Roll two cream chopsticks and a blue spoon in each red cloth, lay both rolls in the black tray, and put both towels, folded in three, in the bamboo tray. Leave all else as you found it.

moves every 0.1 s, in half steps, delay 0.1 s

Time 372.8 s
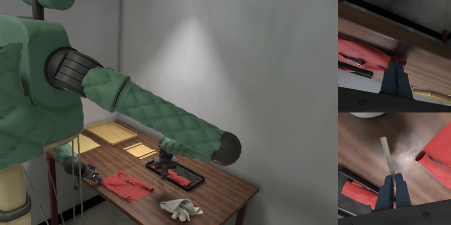C520 R513717580502599511402504479006e558608469 L429731586548568555419510558002e324666650

R436498502495470498500
R438502501495472498500
R434502501496470500500
R431506501496470500500
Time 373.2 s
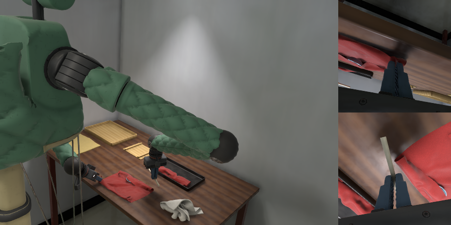C520 R500718581501600506410504457006e558611478 L429731586548568555419510558002e324666650

R432510502496472500500e493516555
R435512503496472500500
R436516502496470500500
R445520502496470500500
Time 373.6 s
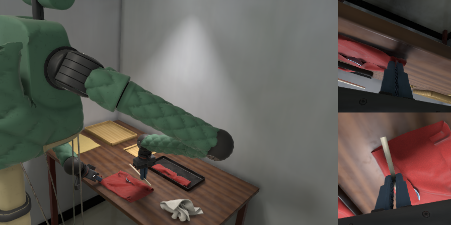C520 R485721581500600503422502438006e556614488 L429731586548568555419510558002e324666650

R452522502496470500500
R463528503497478499500
R473536500498486501500
R482534500500492500500
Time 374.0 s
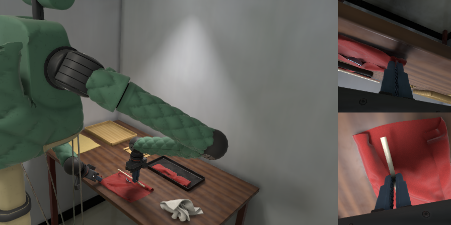C520 R476727582500600500435500424006e554619497 L429731586548568555419510558002e324666650

R488526499500494500500
R495514498
hold
hold
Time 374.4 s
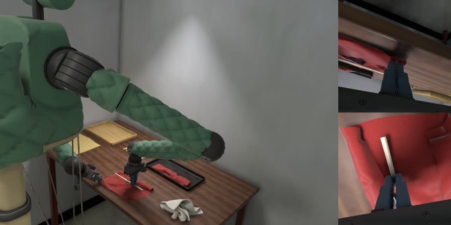C520 R474732582499600500438499421006e552623499 L429731586548568555419510558002e324666650

hold
hold
hold
R497500499
R497504499
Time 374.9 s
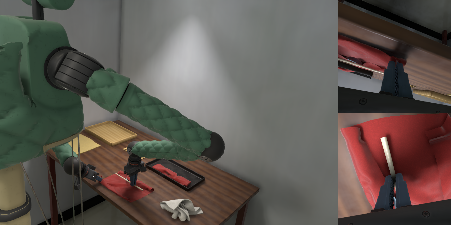C520 R474732582499600500438499421006e552623499 L429731586548568555419510558002e324666650

R497508499
R499508498
R499508498
R497508499e499500512
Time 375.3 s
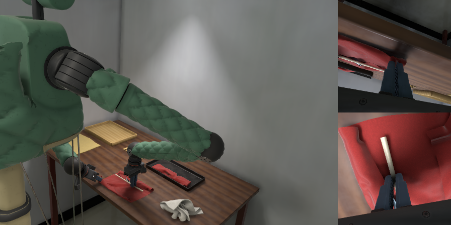C520 R474734582499600500438499422006e551624500 L429731586548568555419510558002e324666650

hold
R497502499
hold
hold
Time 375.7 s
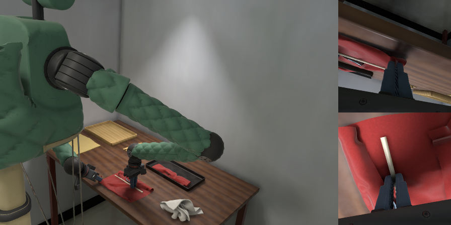C520 R474736582499600500438499422006e551624500 L429731586548568555419510558002e324666650

hold
hold
R498496501502500499509
R498494501502500499510
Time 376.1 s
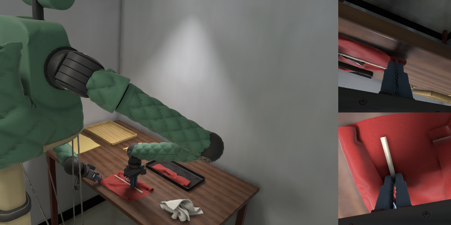C520 R474736582499600500438500422006e551624500 L429731586548568555419510558002e324666650

R497494499500500500505
hold
R499496498
R499494498500500500506
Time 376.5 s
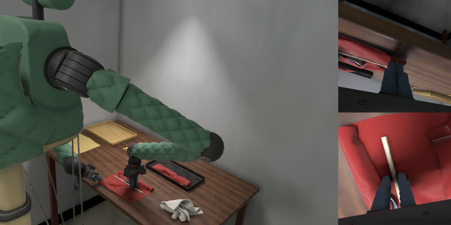C520 R474735582499600500438500421011e551624500 L429731586548568555419510558002e324666650

hold
hold
hold
hold
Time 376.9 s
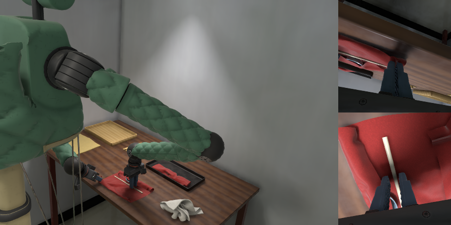C520 R474735582499600500438500421017e551623500 L429731586548568555419510558002e324666650

hold
hold
R499476498499506498500
R497454495499514498503
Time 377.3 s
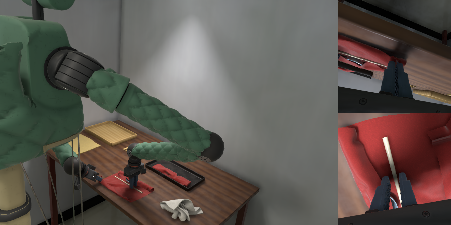C520 R474734582500600500438500422017e551623500 L429731586548568555419510558002e324666650

R498456492500522500500
R498468487500528500500
R497478486500530500500
R496484484500530500500
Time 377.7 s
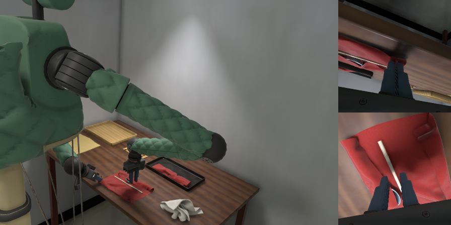C520 R474726580500600500425500434020e552622496 L429731586548568555419510558002e324666650

R498488483500530500500
R497488481500532500500e499502480
R497488481500532500500
R497490481500530500503
